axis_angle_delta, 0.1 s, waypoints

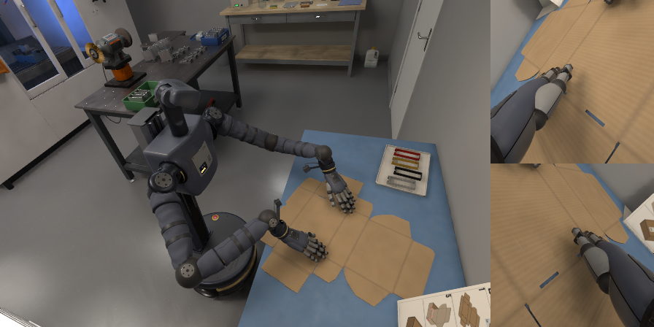R 582 -183 812, 0 0 -100, 99 11 0, 29, tips 55 104 74, 26 143 97, 4 154 102, -17 145 98, -39 120 89. L 679 101 812, 0 0 -100, -72 69 0, 30, tips 55 -104 74, 27 -143 97, 4 -154 101, -17 -145 97, -39 -120 88. Base. Camera 676 -713 1783, -33 66 -67, 93 34 -12

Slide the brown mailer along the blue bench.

right position: -0.5 0.0 -1.2; rotation: -0.01 -0.50 -0.86 0.4; gripper: 3.0; thumb: 0.0 0.0 0.0; index: 0.0 0.0 0.0; middle: 0.0 -0.2 0.1; ring: 0.0 0.0 0.0; little: -0.1 0.2 -0.3
left position: -0.4 0.3 -1.3; rotation: -0.04 -0.84 0.54 0.5; gripper: 2.9; thumb: 0.0 0.0 0.0; index: 0.0 0.1 0.1; middle: 0.0 0.1 0.1; ring: 0.0 0.1 0.1; little: -0.1 -0.3 -0.3
base: 0.0 0.0 0.0
